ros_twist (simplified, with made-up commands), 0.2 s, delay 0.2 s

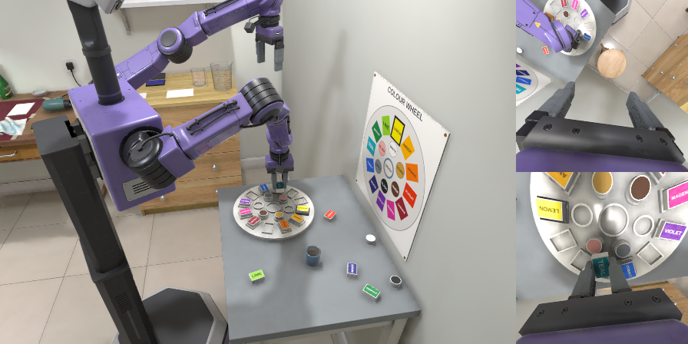R 516 -139 69, 0 0 -100, -90 43 0, 27. L 587 22 468, 0 0 -100, 0 100 0, 94. Base. Camera -88 -954 864, 43 69 -59, 84 -55 -3

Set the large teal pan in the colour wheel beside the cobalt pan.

right_twist: {linear: {x: 0.024, y: 0.041, z: -0.024}, angular: {x: -0.01, y: 0.01, z: -0.51}}
right_gripper: {position: 0.024}
left_twist: {linear: {x: 0.000, y: 0.000, z: 0.000}, angular: {x: 0.00, y: 0.00, z: 0.00}}
left_gripper: {position: 0.094}
cmd_vel: {linear: {x: 0.000, y: 0.000}, angular: {z: 0.00}}
